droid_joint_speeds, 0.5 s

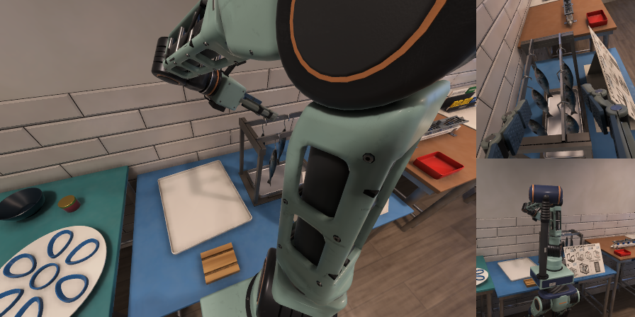R joints 37 5 55 110 -59 86 -65, 443 -127 473, 13 -82 -56, -99 -15 -1, 75. Torso joints 342. Base. Head -19 44. Camera -2 108 742, 68 -24 -69, -33 -94 0

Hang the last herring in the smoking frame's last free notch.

done
